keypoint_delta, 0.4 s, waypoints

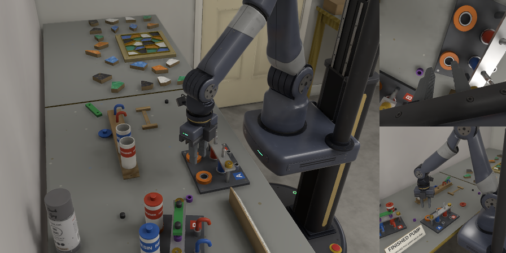R 36 711 876, 0 100 0, 62 0 79, 31. Base. Camera 808, 1 57 82, 100 -2 0

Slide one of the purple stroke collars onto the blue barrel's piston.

R489527465521499489480500508 B500500500
